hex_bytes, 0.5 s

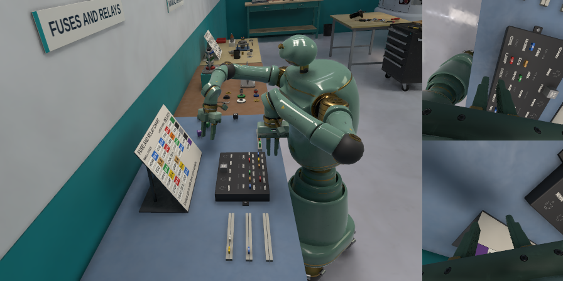R -70 668 1271, -16 97 -17, 73 0 -68, 48. L 184 613 993, -1 100 0, -100 -1 9, 15. Base. Camera 765, -4 48 88, 100 8 0

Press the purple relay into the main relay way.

AB534679789F9A0C0A90F800800800800800800DC9800800800
